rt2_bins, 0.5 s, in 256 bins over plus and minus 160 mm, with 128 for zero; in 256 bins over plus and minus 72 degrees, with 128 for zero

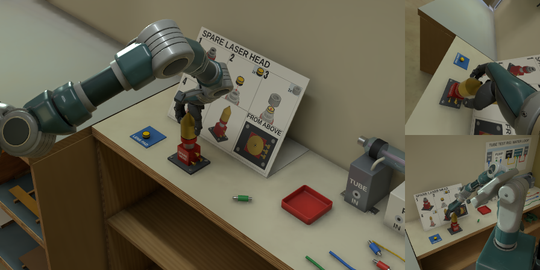R 515 -407 131, 0 -1 -100, 67 74 0, 58, tips 15 11 124, 23 84 125, 6 84 125, -10 40 62, -21 39 56. Base. Camera -966 -790 1222, 78 18 -59, 24 -97 1

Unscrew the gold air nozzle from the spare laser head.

0 128 129 128 129 129 22 108 128 128 128 128 128 128 128 128 128 128 128 130 128 128 129 128 128 128
